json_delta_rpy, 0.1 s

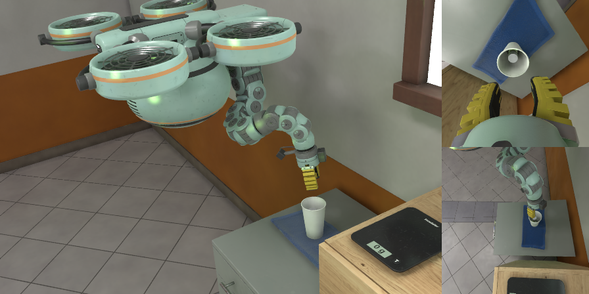R 286 -318 221, 13 -13 -98, 67 74 0, 49. Camera -523 -1399 1067, 37 81 -46, 88 -47 -11

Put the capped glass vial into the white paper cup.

{"arm": {"position": {"x": -0.2, "y": 0.5, "z": 6.6}, "rotation": {"roll": 0.0, "pitch": 0.4, "yaw": -0.1}, "grip": 1.00}}
